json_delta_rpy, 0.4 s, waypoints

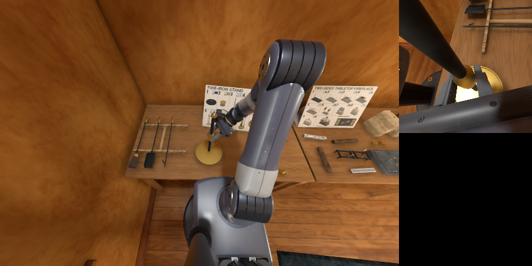R 379 92 223, -27 65 -71, 93 38 0, 31. Base. Head 0 57. Camera 11 153 835, 54 0 -84, 0 -100 0

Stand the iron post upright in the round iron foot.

{"arm": {"position": {"x": 0.6, "y": 0.2, "z": -1.4}, "rotation": {"roll": -0.1, "pitch": 0.5, "yaw": 0.0}, "grip": 0.51}, "base": {"forward": 0.1, "left": 0.0, "turn_left": 0.0}, "head": {"pan": -0.7, "tilt": 0.0}}
